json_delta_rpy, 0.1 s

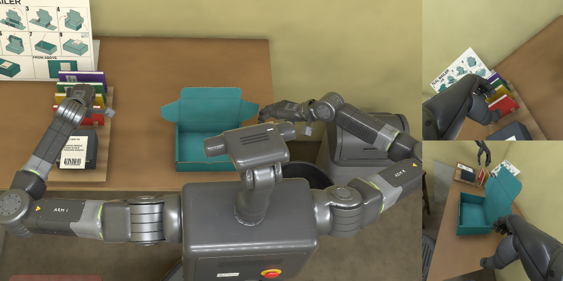R 407 -162 953, -8 18 -98, 57 82 10, 72, tips 15 3 125, 21 90 126, 4 90 126, -13 91 122, -27 91 109. L 497 404 985, 17 -1 -98, -98 6 -17, 35, tips 15 -21 124, 21 -72 126, 4 -72 126, -13 -72 121, -28 -74 109. Base. Camera -437 169 2420, 48 -8 -87, -7 -100 5

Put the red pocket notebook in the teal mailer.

{"left": {"position": {"x": 7.9, "y": 9.8, "z": -7.7}}}
